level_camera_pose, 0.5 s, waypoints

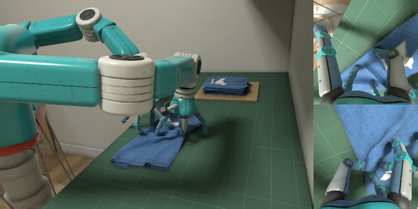R 36 368 669, -13 99 7, -3 -8 100, 2, tips 0 -7 119, 75 0 121, 0 8 119, -76 0 121. L -76 370 732, 1 100 2, 49 -2 87, 50, tips 0 32 123, 95 0 110, 0 -32 123, -96 0 109. Base. Camera 393, -4 37 93, 99 11 0
R509592417487599507497492600002t500500500i500500500m500500500r500500500 L481593433501600502549498587050t500500500i500500500m500500500r500500500 B500500500

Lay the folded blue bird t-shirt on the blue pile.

R509592417487599507497492600000t500523481m500468469 L481594433501600502549498587050i502500498
